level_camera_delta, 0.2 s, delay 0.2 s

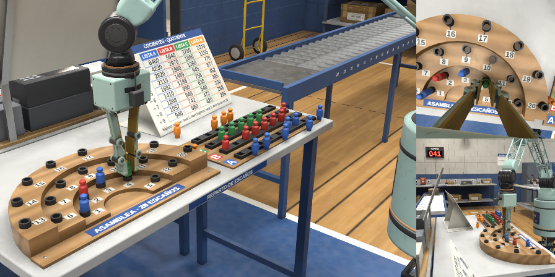R -208 583 1222, 0 100 0, 64 0 77, 20. Base. Camera 1487, 0 39 92, 100 0 0

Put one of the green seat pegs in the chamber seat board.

R500499500500500500516 B500500500
